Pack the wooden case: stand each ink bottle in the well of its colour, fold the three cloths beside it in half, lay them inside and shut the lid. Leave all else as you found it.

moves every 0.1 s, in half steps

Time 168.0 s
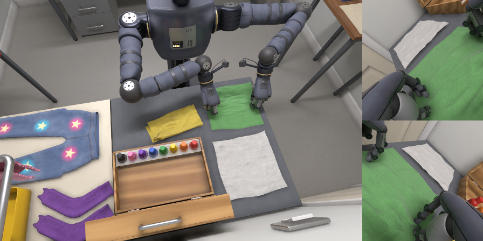C566 R532713364500600500538500408017t515530625i523548625m506576625r490541566l479539559e447668356 L582713371500600500502500600019t515467625i524438625m507426625r490460566l479461560e634662458

Rt500506498m500499500 Lt501491497i499505499m500505499r500500497l501500497
Rt501510497i499498499m500496499r500500498l500500498 L500502498t501490497
Rt501512497i498497499m500495500r500500497l501500497 Lr500500497
Rm500496500 Li500502499r500500497l501500497
Ri499496499m500498500r500500497l501501497 Lm499501500
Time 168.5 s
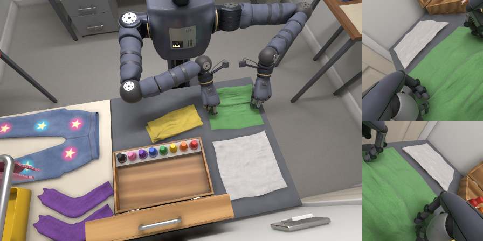C566 R532713364500600500538500408010t515535624i523548625m506572625r490541563l479539557e447668356 L582713371500600500502500600006t516458622i523442624m507431624r490460562l479461557e634662458

Rt501509497i499494497m500498499r500500497 Lr500500497
Rt501510497l500500498 Lr500500497l500500498
Ri498494498r500500497l500500498 Lm500501500l500500498
Rl500500498 Lt500499500r499499498l500500498
Rt502514496i497492497m500497500r499501497l500501498 Lt501494498i499504499m500503499l500499499
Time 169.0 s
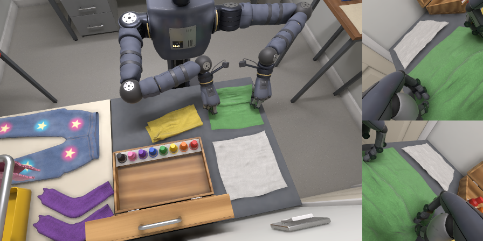C566 R532713364500600500538500408007t515537624i524548625m506570624r491540559l479540554e447668356 L582713371500600500502500600005t516457621i523443624m506432624r491460558l479461553e634662458

Rt502518493i496490496m500495499l500501498 Lt501490496i499506498m500505498l500499499
Rt502519493m500494499 L500498500t501490496r500499499l500499499
Rt503518493i496489495r500501499l500501499 Lt501490496i499507498m500503499l500499499
Ri496489495 Lr500499499
Rt505515494r500501499 Lm500502500r500498499l500499499
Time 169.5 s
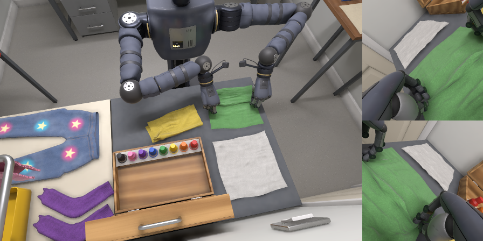C566 R532713364500600500538500408000t512545621i525547625m506564623r490542557l478542551e447668356 L582713371500600500502500600000t516454621i523442625m506437622r490459557l478459552e634662458

Ri495491496m500498500r500501499 Lt501491496i498508497
hold
Li499509497
R500498500 L500498500i499509497m500501500
R500494500 L500496500
R500488500 L500490500t502491497i498509497
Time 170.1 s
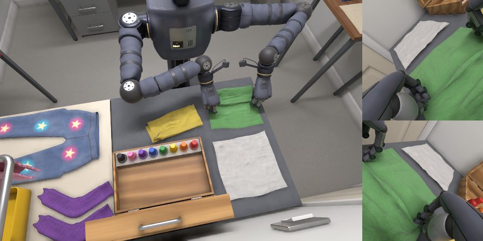C566 R532713364500600500538500408000t511546621i524548625m506563623r490543556l478542551e447668356 L583713371500600500502500600000t515453620i524443625m506439622r490457556l478458551e634662458

R498482500 L500482502
R498478500i496489495 L500476504m500501500
R500474502 L500472504t502490496i498510497m500502500
R500470502 L500470504
R500466504i495491496 L500466504502500500500
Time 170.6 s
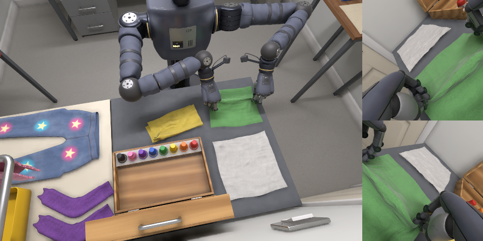C566 R532706364500600500538500408000t511546621i525547624m506563623r490543556l478542551e447665355 L582706371500600500502500600000t515453621i524443625m506440623r490457556l478458551e634661459

R500464504502500500500 L499464508t502489496i498511496m500502499
R499464506t506511496e502474500 L499464510502500500500e500498500
R497466508502500502500i497489495e500466500 L499466512504500500500
R497466512504500502500e500454502 L498466514t502489495i498512496m500503499
R496466514e502452504 L496466516504500498500
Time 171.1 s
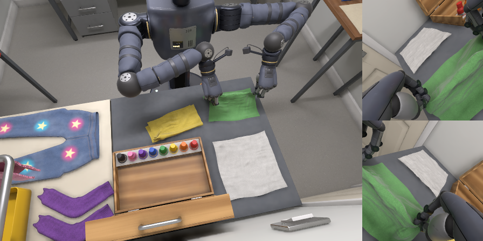C566 R531696366499600503538503408000t510547621i524547625m506564623r490543556l478542551e448656356 L582696375500600503502497600000t515449620i524446625m506441622r490457556l478458551e634660459

R496466514504500502500e500458504 L496468518506500499500i498509497
R498468516506498503500e499454506 L496468518
R498468518506500503500i496491496e499456506 L496470518506500501500t500506504i499504501m501500503r500503510l501503509
R498468518506500501500e499460508 L496470520506500501500t500508504i500503501
R496470516504500500500e497458510 L496472518506500501500m500501502
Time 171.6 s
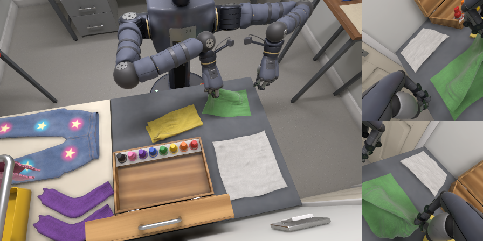C566 R530687371497600507538508408000t510548621i523547625m506564623r490543556l478542551e448644357 L581687380500600507502493600000t514455624i524448626m507441625r490460565l479461559e634659459

R496474514504500502500e497460510 L496474516i499502499m500504500
R497480510504500502500 L497480512504500498500m500505500
R499490506 L499490506m500505500
Lm500505500
Lt502498499i500503499m500501499l500500499
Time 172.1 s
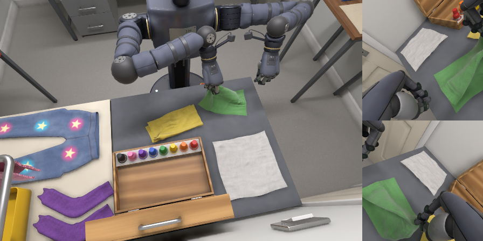C566 R530684373496600509538510408000t510548621i523547625m506564623r490543556l478542551e448639359 L581684382500600510502490599000t514458624i524449626m507447626r490460566l479461560e634658458

Lt502496499m500501499r500499498l500499498
Li499503499r500500497l501500497
Lt501496499r500500497l501500497
Lr500500497l500500498
hold
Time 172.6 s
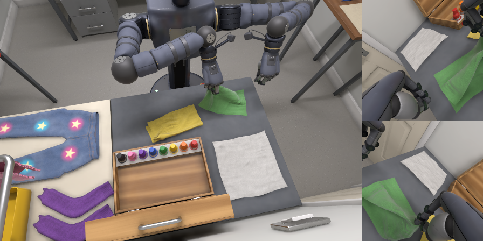C566 R530684373496600509538510408000t510548621i523547625m506564623r490543556l478542551e448639359 L581684382500600510502490599000t514456624i524449626m507446625r490460562l479461556e634658458

Lr500499498l500499499
hold
hold
hold
hold
hold
